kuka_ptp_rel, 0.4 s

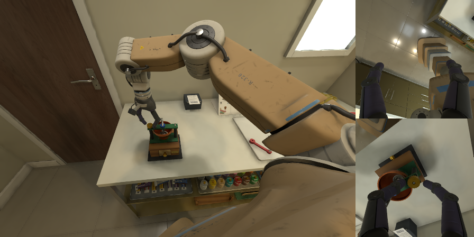R joints 111 4 -123 56 -75 33 112, 500 -186 188, 0 0 -100, 88 48 0, 35, tips 0 -27 146, 0 25 147. L joints 170 22 -142 100 -78 65 -130, 317 299 438, 0 0 -100, 0 -100 0, 126, tips 0 75 146, 0 -74 147. Torso joints 516. Base. Head -36 42. Camera 89 -48 592, 60 -44 -67, -58 -81 0

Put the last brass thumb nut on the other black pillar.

R: PTP_REL {A1 4.90, A2 -0.33, A3 -2.34, A4 0.72, A5 -1.07, A6 4.95, A7 -0.10}
L: PTP_REL {A1 0.08, A2 0.03, A3 0.03, A4 0.08, A5 -0.03, A6 0.01, A7 0.03}
